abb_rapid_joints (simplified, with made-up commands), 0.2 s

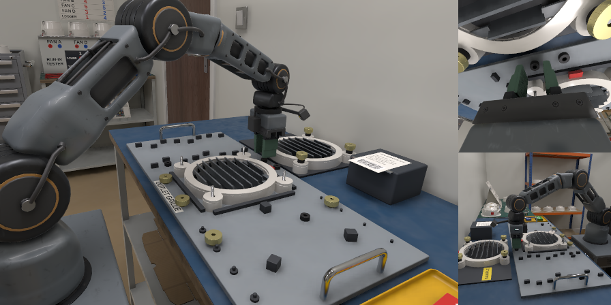R joints -18 42 71 0 67 22, 592 170 845, 0 0 -100, -7 -100 0, 31. Torso joints 361. Base. Camera 132 -475 1129, 45 82 -35, 88 -47 3
MoveAbsJ [-17.8,41.9,71.5,-0.2,66.9,21.7], v10, fine, tool0;
g_MoveTo 30.7;
Set_torso [360.6];
Set_base [0.0,0.0,0.0];

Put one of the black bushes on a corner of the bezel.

MoveAbsJ [-17.8,42.0,71.6,-0.2,66.6,21.9], v10, fine, tool0;
Set_base [0.2,0.0,0.0];
